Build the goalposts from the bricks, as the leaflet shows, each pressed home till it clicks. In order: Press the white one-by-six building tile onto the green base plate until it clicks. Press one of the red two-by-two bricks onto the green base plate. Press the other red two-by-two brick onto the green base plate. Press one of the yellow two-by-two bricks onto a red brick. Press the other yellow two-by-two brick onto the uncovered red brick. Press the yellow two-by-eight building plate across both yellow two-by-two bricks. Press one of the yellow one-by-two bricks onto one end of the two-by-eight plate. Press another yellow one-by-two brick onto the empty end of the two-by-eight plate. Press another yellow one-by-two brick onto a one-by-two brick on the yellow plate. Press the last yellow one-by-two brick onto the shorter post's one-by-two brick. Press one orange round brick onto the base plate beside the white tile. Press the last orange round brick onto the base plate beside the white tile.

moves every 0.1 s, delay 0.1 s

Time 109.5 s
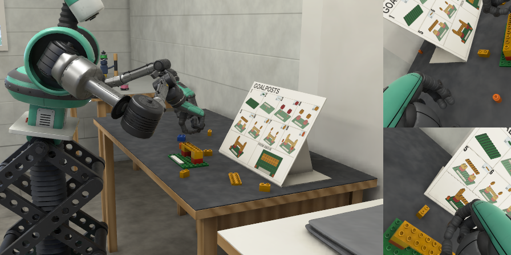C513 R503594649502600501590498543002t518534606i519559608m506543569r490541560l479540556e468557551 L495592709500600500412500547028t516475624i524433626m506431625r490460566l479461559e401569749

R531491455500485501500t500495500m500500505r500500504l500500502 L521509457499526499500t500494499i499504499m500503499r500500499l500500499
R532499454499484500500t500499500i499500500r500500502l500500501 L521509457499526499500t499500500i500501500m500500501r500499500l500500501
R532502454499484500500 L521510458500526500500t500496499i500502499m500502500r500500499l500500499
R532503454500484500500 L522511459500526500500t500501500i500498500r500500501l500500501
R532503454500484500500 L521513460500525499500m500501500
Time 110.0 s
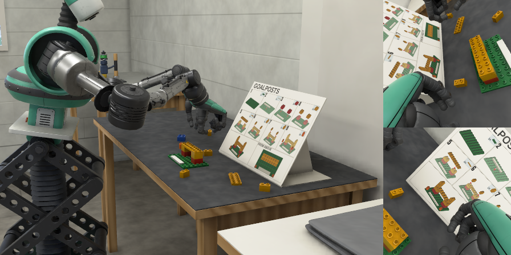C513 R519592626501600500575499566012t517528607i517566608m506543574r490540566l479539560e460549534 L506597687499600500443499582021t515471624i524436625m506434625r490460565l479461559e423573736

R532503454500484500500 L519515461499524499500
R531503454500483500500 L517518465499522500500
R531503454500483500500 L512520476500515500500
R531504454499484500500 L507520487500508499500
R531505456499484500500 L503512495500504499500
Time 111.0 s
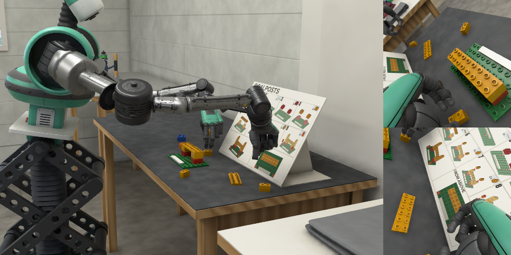C513 R551599582500600501530499596012t517528607i517566608m506543574r490540566l479539560e466548541 L515609669500600500479500598023t515472624i523434625m506434625r490460566l479461560e437573722

R503515494
R501505498
hold
hold
hold
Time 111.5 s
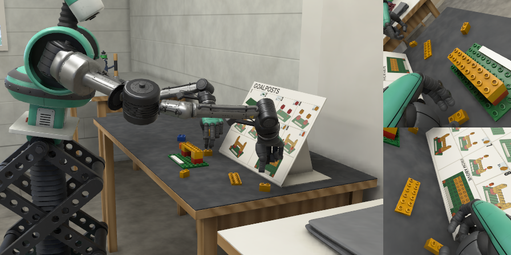C513 R554605578500600500525500597012t517528607i517566608m506543574r490540566l479539560e469549547 L515609669500600500479500598023t515472624i523434625m506434625r490460566l479461560e437573722

hold
R500500499
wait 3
L501503501500499500500
L502508502
R500500500 L501512502
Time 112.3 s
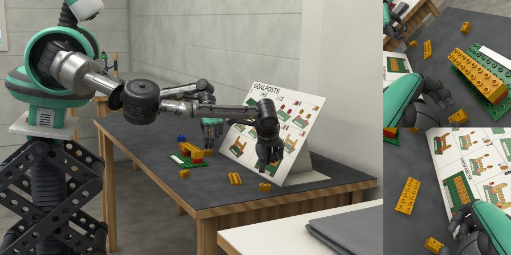C513 R554605578500600500525500597012t517528607i517566608m506543574r490540566l479539560e469549547 L516609669500600500478500598023t515472624i523434625m506434625r490460566l479461560e437573722

L500513501
L500511500
L500507500
L499503500
hold
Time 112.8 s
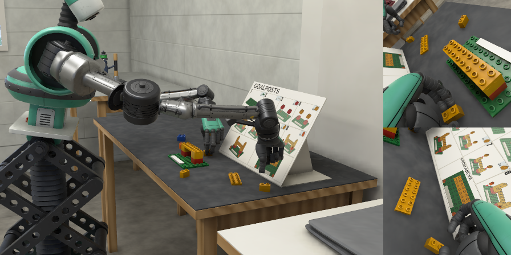C513 R554606578500600500525500597012t517528607i517566608m506543574r490540566l479539560e469549547 L516615670500600500478500598023t515472624i523434625m506434625r490460566l479461560e436575721

hold
hold
Lt500496500i500504500m500505500
hold
Li500504500m500505500
Lt500497500i500504500m500505500
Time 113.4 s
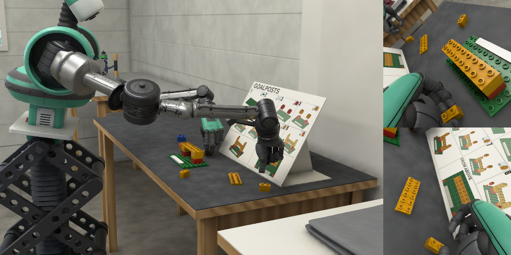C513 R554606578500600500525500597012t517528607i517566608m506543574r490540566l479539560e469549547 L516615670500600500478500598016t515469624i523438625m506438625r490460566l479461560e436575721

Li500504500m500505500
Lt500502500i500504500m500501500
Lt500492498i499503499m500504498r500500499l500500499
Lt501482494i499506497m499507496r500500497l501500497
Lt503475491i498509496m499510495
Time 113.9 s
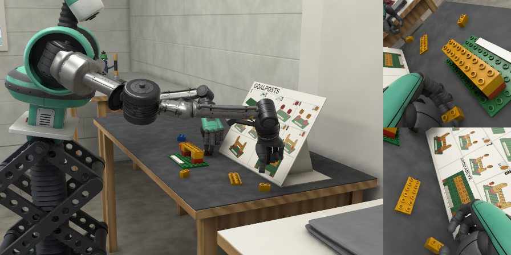C513 R554606578500600500525500597012t517528607i517566608m506543574r490540566l479539560e469549547 L516615670500600500478500598012t515468624i523441625m507442625r490460566l479461560e436575721

Lr500500497l501500497
L500494500t502478492i498511497m500511495r500500497l501500497
L500483500r500500497
L498471500500499500500i499511496r500500497l500500498
L495462499r500500497l500500498
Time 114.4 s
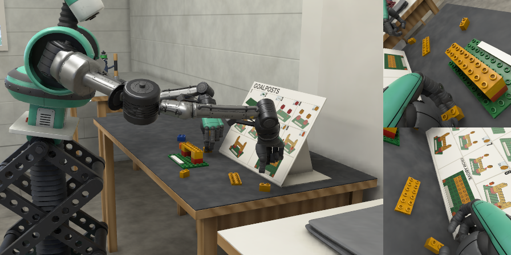C513 R554606578500600500525500597012t517528607i517566608m506543574r490540566l479539560e469549547 L516609670500600500477500597010t515466624i523441625m507442625r490460560l479461555e436573723

L487460497499497500500
L475464496499494500500r500499498l500499498
L465477495500492500500
L461491494500491500500
L465505494500492500500i498510496m498512494r499499499l500499499
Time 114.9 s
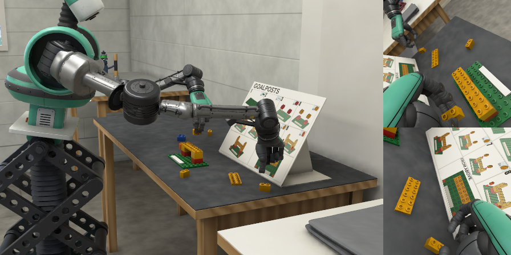C513 R554606578500600500525500597012t517528607i517566608m506543574r490540566l479539560e469549547 L504594668501600500468500595010t515467624i524441625m507442625r491459558l479460552e431573729

L477514495500494501500
L488514498
Lr500499499l500499499
L499502500
hold
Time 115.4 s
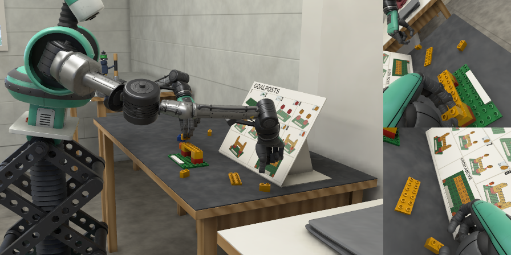C513 R554606578500600500525500597012t517528607i517566608m506543574r490540566l479539560e469549547 L495599666500600500462500592010t515467624i523441625m506442625r490458556l478458551e422577733

hold
L500500499499501500500
L501500497498503500500
L501501497498504500500
L500503499
L500504500
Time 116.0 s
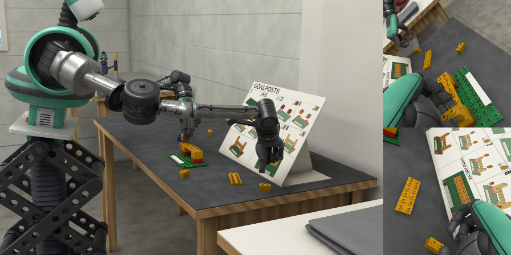C513 R554606578500600500525500597012t517528607i517566608m506543574r490540566l479539560e469549547 L496600665500600498465502594010t515467624i523441625m506442625r490458556l478458551e422577732

L500505500
L500505500
L499505500
L499505500
L499505500
